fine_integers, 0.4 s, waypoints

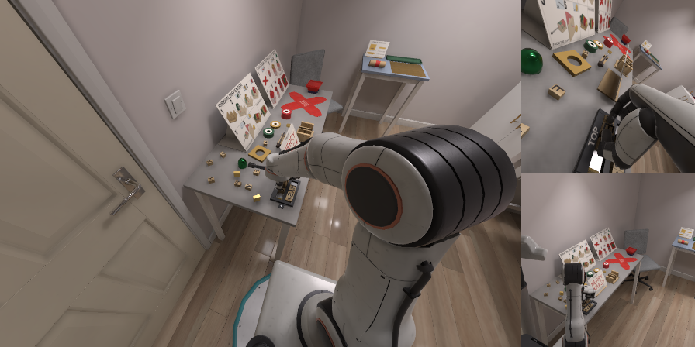R 532 247 33, 1 -4 -100, 99 -11 1, 6, tips 24 47 154, 25 85 156, 9 64 89, -15 61 79, -31 59 73. Base. Camera 14 183 721, 60 21 -77, 33 -95 0
53229,24706,3302,23124,20747,-372,595,2449,4727,15413,2529,8476,15615,892,6428,8914,-1454,6122,7923,-3141,5948,7253,0,0,0

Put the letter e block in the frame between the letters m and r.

53340,24580,3195,23899,21567,1508,0,2558,5375,15107,2640,7835,15317,895,6430,8904,-1443,6100,7903,-3058,5895,7283,-6,10,-3
